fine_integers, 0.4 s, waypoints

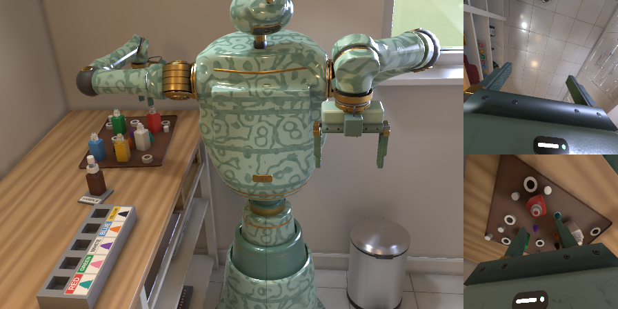R -285 -472 1025, 0 0 -100, 69 72 0, 58. L 534 207 1240, 0 0 -100, 0 100 0, 110. Base. Camera 1401 110 1746, -86 -14 -49, -12 99 -6
-28453,-47201,102496,11670,29107,-43,5750,53385,20725,123984,10,-31380,5,11000,0,0,0

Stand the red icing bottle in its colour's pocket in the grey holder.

-30220,-46122,102331,10113,29621,-110,5750,53383,20716,123985,9,-31379,8,11000,0,0,5
